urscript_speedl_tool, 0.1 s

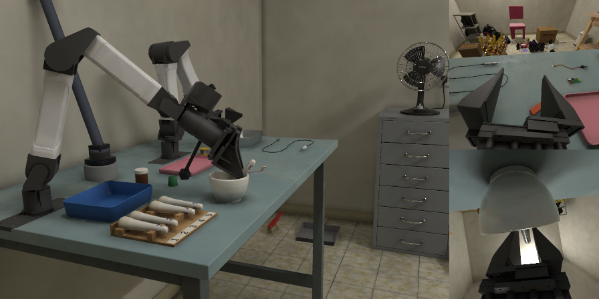R 29 285 1051, 81 57 -12, 14 1 99, 26. L 28 219 1590, 83 19 -53, -56 19 -81, 75. Camera 1150, -1 21 98, 100 3 0

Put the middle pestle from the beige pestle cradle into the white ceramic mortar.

speedl(in_tool([-0.012, 0.007, -0.111, -0.03, 0.02, -0.05]), a=5) # right
rq_move(119) # right
speedl(in_tool([0.000, 0.000, 0.000, 0.00, 0.00, 0.00]), a=5) # left
rq_move(0) # left
